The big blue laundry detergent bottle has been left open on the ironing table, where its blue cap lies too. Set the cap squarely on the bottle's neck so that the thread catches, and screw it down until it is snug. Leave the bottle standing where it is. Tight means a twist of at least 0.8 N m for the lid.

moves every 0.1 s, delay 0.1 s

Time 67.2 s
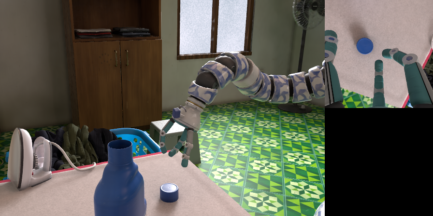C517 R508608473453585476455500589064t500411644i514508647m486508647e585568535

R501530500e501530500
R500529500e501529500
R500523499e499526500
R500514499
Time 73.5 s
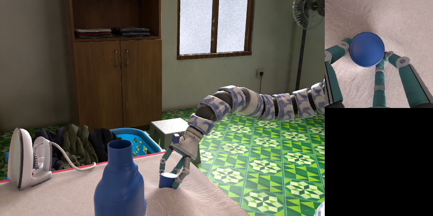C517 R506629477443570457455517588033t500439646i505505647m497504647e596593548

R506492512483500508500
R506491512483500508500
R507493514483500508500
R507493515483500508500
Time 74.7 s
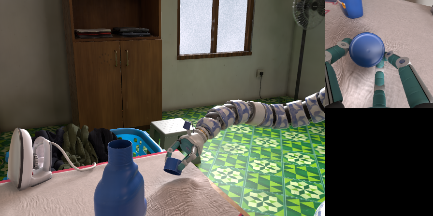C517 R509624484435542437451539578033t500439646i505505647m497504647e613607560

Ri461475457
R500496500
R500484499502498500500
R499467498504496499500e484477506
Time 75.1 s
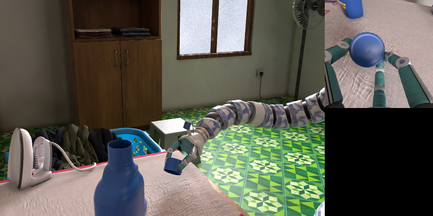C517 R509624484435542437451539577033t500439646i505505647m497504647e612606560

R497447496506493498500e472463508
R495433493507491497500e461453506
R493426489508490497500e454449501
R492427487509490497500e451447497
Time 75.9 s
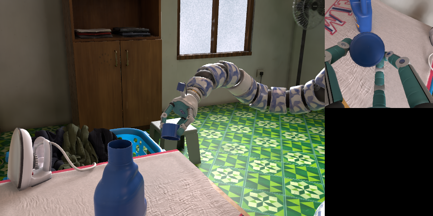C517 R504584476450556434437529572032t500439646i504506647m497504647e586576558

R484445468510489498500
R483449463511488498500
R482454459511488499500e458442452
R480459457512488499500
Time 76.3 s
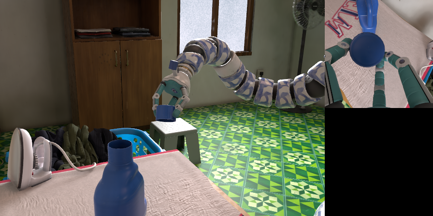C517 R499569466460565435429523566033t500439646i505505648m496504647e570561545

R478463454512488500500
R477467450512488501500
R477475448512488501500
R477483448512488501500
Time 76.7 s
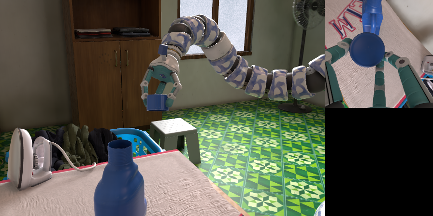C517 R493560454468572438421516559033t500439646i504506648m497504647e559545524

R477488447512488502500
R478492448512488503500
R478498448513487503500
R479500451512488503500
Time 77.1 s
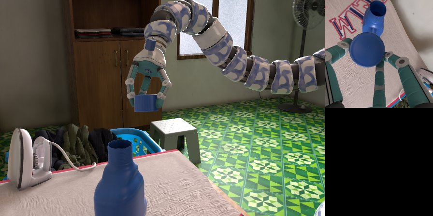C517 R484556435477579444412508548033t500440646i504506648m497504647e552533499

R482502456511489503500
R487504467509492503500
R492501479506495503500
hold
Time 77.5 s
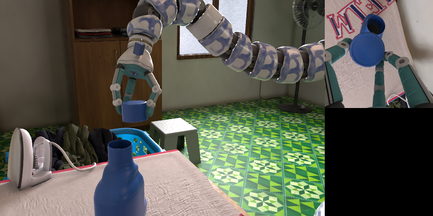C517 R480558423481584450408502538032t500440646i504506647m497504647e549524481

hold
hold
hold
hold
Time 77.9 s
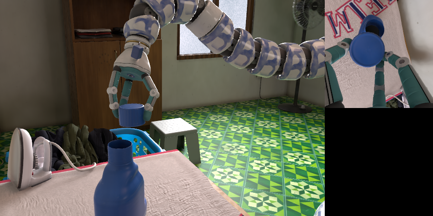C517 R479558423480585451407500538033t500439646i505505648m496504647e549523480

R499499494501500501500
R496499486
R492500477502500502500
R489502472503500502500
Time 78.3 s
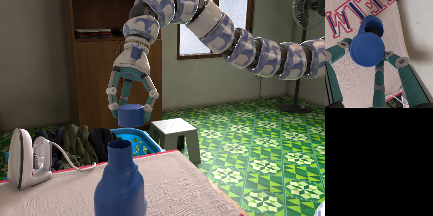C517 R478557420480585451407499537033t500439646i505505648m496504647e549521476

R490506471504500502500
R492508473504500503500
R494509480504501503500
R497510487
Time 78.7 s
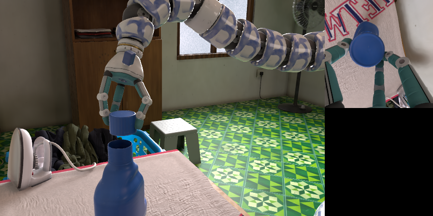C517 R474560411478586455407496537033t500439646i505505648m496504647e549516467

hold
R500505497501500501500
hold
R501500499
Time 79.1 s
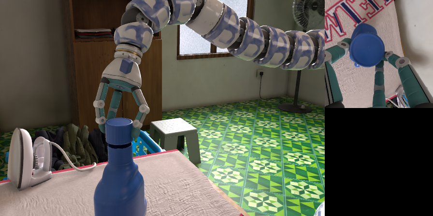C517 R474562410477587456408494538033t500439646i505505648m496504647e549517465

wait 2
R501500500
R501503500
R501505500
R501506500
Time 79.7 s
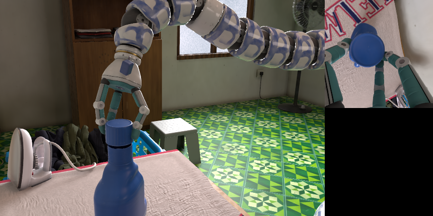C517 R474563410477587456408494538033t500439646i505505648m496504647e549517465

R501507500
R501507500
R501507500
R501499499
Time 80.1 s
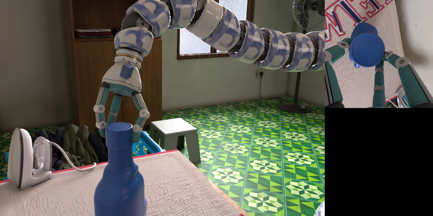C517 R474564410477587456407495538033t500440646i504506648m497504647e549518466

R501498499
hold
hold
hold
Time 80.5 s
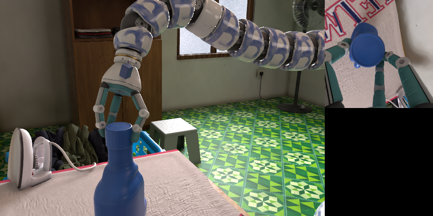C517 R474564410477587456407495538032t500440646i504506648m497504647e549518466

hold
R501501500
R501502500
R501503500
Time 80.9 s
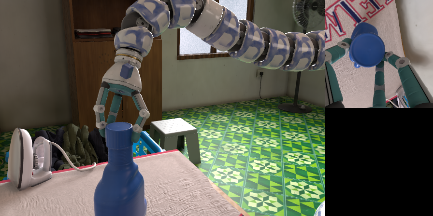C517 R474564410477587456407494538033t500440646i505506648m496504647e549518466

hold
hold
hold
hold
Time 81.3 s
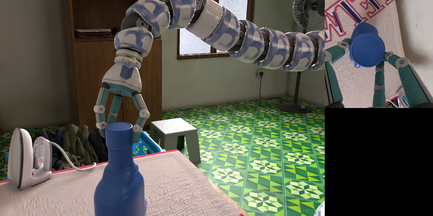C517 R474564410477587456407495538033t500440646i504506648m496504647e549518466

R501499499
R501496499
R502496499
R502496498
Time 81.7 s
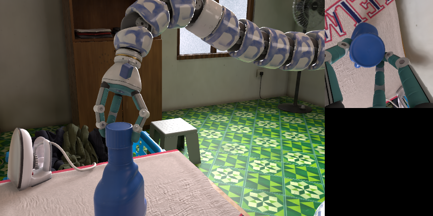C517 R474564410477587456407495538033t500440646i504506648m497505647e549518466

hold
hold
hold
Rm538476457
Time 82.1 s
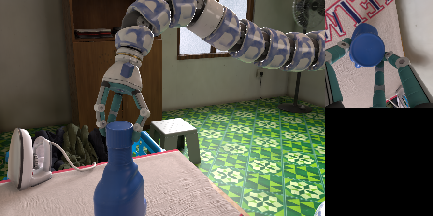C517 R474563409477587456407494538033t500440646i505506648m496504647e550518465

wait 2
R501500500
R501502500
R501505500
R501506500
R501507500
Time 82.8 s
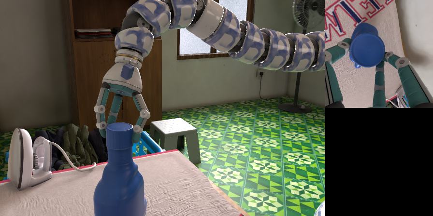C517 R474565409477587456408494538033t500440646i504506648m497505647e550519465

R501506500
R501506500
R501506499
R501506499
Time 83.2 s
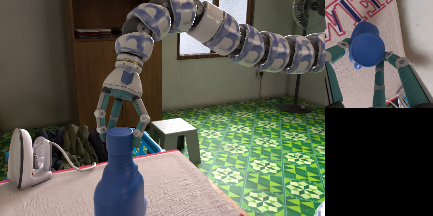C517 R474568409477587456408494538033t500440646i505506648m496504647e550521466

R501506499i461475456
R502507500
R502507500
R501507500
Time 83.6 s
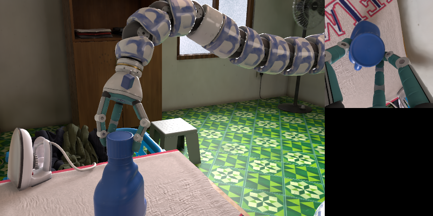C517 R474570409477587456408494538033t500440646i505506648m496504647e550523466

R501507500
R501507500
R501507500
R501507500
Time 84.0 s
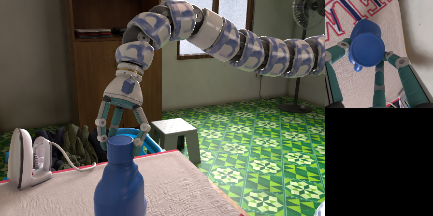C517 R474572409477587456408494538033t500440646i505506648m496504647e550525466

R501507500
R501499500
hold
hold
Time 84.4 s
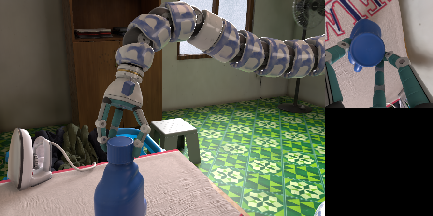C517 R474572409477587456408494538033t500440646i505506648m496504647e550525466

hold
hold
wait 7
R503499501500506500500
R504499502500513500500
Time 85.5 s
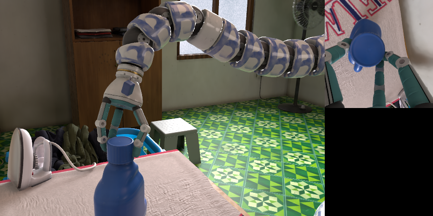C517 R474572410476587457408494539033t500440646i505506648m496504647e550525466

R505499503500521500500
R506499504500527500500
R507499503500531500500
R507499503500533500500
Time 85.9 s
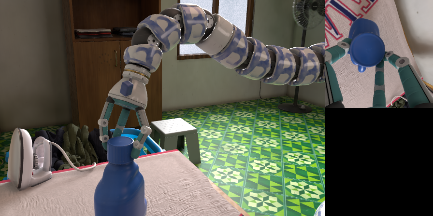C517 R475572411466587464421494561033t500440646i505506648m496504647e557531463

R508499502500533500500
R508499503500533500500
R508499502501533501500
R508499501501533501500
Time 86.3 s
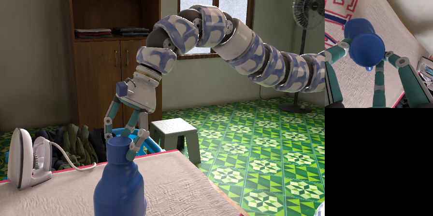C517 R477572413455587480451495587033t500440646i505506648m496504647e564533455

R509499500501533501500
R509499500501533500500
R509499500501533500500
R509499500501533500500
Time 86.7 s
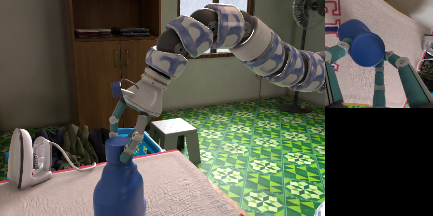C517 R479572413451587495480495598033t500440646i505506648m496504647e571529444

R508500499501533501500
R508500498501533501500
R508500497501533501500
R508500496501532500500
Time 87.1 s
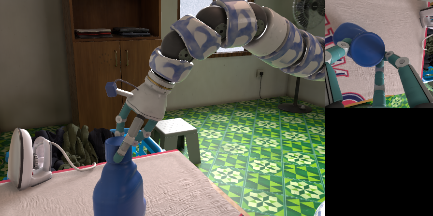C517 R482573413453587512516495599033t500439646i505506648m496504647e575521432

R506500497501527500500
R505499497501522500500
R504499499501517500500
R503499501501512500500
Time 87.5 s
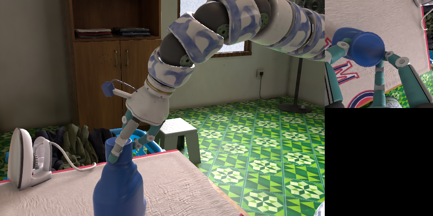C517 R483573412458587526544495590033t500439646i505506648m496504647e571510427

hold
hold
R502499502
hold
